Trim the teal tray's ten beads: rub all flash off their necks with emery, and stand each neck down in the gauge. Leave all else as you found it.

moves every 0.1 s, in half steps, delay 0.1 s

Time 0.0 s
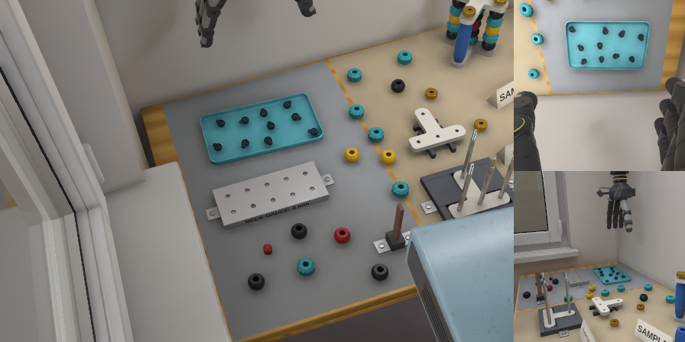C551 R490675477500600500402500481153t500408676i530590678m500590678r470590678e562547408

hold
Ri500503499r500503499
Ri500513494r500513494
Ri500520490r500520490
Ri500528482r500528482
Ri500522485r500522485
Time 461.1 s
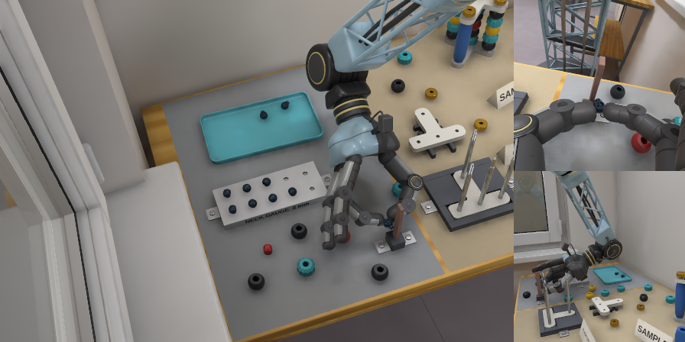C551 R539721399523543413407484468008t500484658i530595676m500514660r470595676e578603408

R501456499
R500446500
R500452500
R501464499
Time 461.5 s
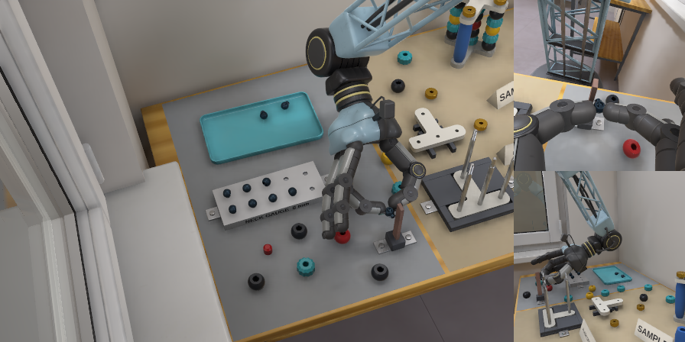C551 R539712399522544413407484468008t500484658i530595676m500514660r470595676e580597406

R503488497
R504510496
R504530499
R503540500e488526511
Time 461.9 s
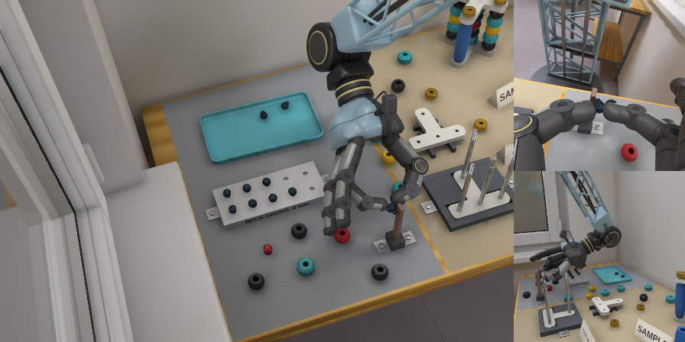C551 R539711398522544413407484468008t500484658i530595676m500514660r470595676e581595405

R501544499
R500542500
R500534503
R496522504
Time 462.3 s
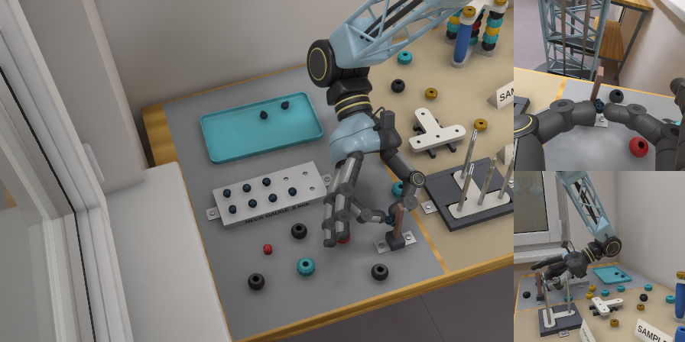C551 R539720398522543413407484468008t500484658i530595676m500514660r470595676e578601407

R496498501
R497474500
R500454500
R500446500
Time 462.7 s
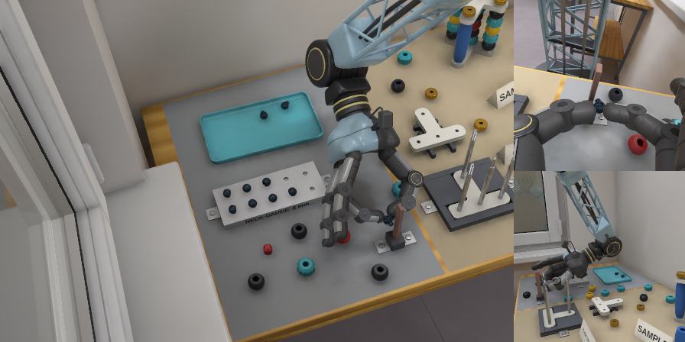C551 R539718399522544413407484468008t500484658i530595676m500514660r470595676e578601408

R500454500
R499466501
R498482504
R498490504
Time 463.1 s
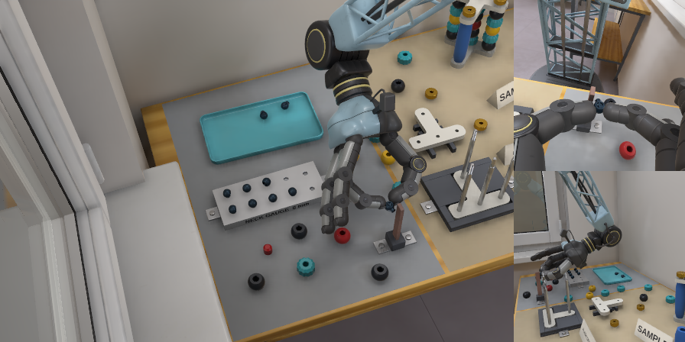C551 R538709399522544413407484468008t500484658i530595676m500514660r470595676e580595404

hold
hold
hold
R503500497496500498500
R506502495493498498500
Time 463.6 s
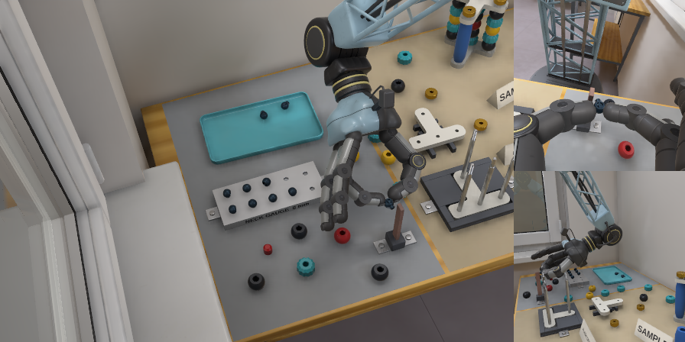C551 R538708399522544413407484468008t500484658i530595676m500514660r470595676e580594404

R506510495
R504518496497500500500
R503528497
R501540499
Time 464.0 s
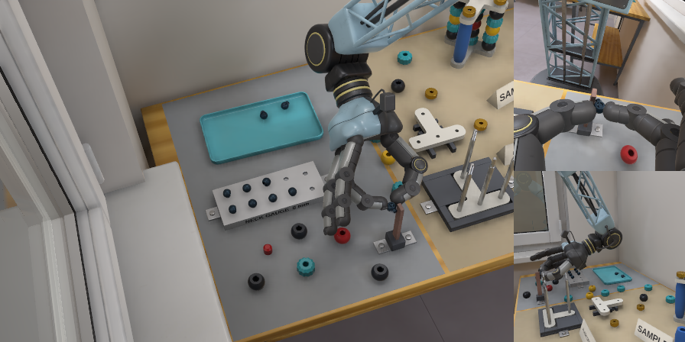C551 R539711398523540411407484468008t500484658i530595676m500515660r470595676e580598406

R501544499
R501542499
R499534501
R497520503
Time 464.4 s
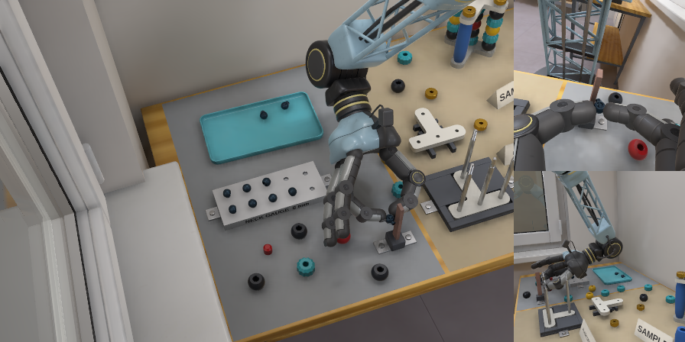C551 R539719398523540411407484468008t500484658i530595676m500515660r470595676e579603409

R497498503
R499474501
R500456500
R500446500e502458479
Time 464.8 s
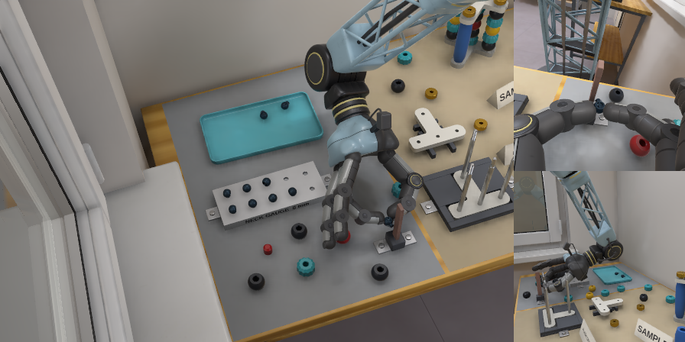C551 R539719399523540411407484468008t500484658i530595676m500514660r470595676e578604409

R501450499
R503464497
R504490499
R504510499
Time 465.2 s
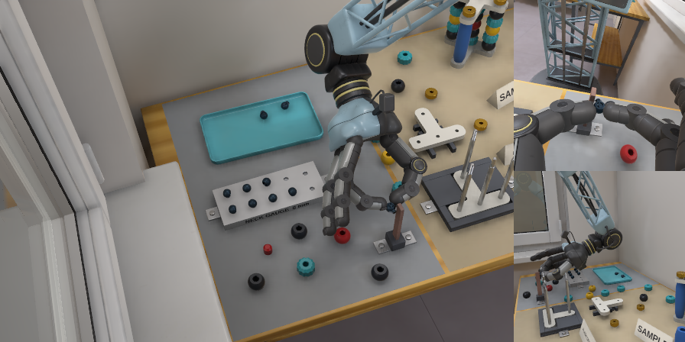C551 R539709399523541412407484468008t500484658i530595676m500514660r470595676e580596405

R501528499
R501540499
R501546499
R501544499
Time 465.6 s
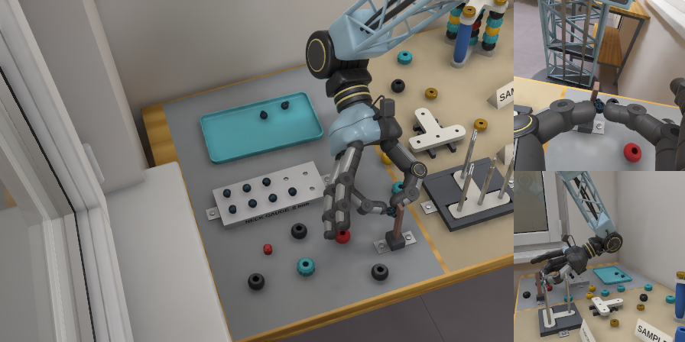C551 R539715398523540411407484468008t500484658i530595676m500514660r470595676e578601408

R500534500
R497522503
R497498503
R499476501
